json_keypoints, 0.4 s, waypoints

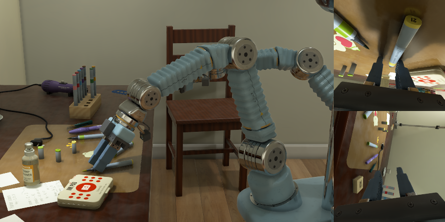R 267 492 140, -20 96 -19, -32 12 94, 34. L -40 739 19, -11 61 -79, -98 -19 0, 30. Camera -1251 887 555, 92 -26 -31, -27 -96 0
{"right": {"points": [291.5, 376.8, 162.2, 275.8, 489.0, 114.3, 258.8, 495.3, 165.0]}, "left": {"points": [-26.5, 666.6, 113.4, -64.9, 734.8, 19.0, -15.7, 744.2, 19.0]}}

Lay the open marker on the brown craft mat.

{"right": {"points": [291.5, 376.7, 162.4, 275.8, 488.9, 114.6, 258.8, 495.2, 165.2]}, "left": {"points": [-25.5, 664.6, 118.6, -67.2, 732.2, 24.2, -11.4, 742.8, 24.2]}}
